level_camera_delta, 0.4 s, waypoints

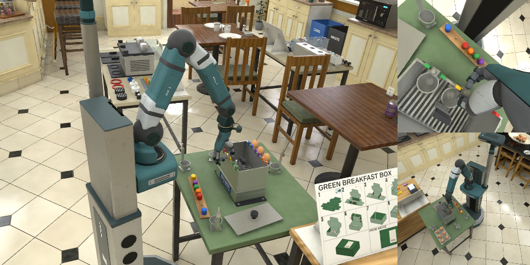R 190 858 1269, 62 77 15, -75 64 -16, 28, tips 18 53 118, 23 72 97, 4 120 123. Base. Camera 1033, 2 51 86, 100 -5 0

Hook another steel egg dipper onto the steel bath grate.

R500506500500499500486t500506497i500499501m500500500 B500500500
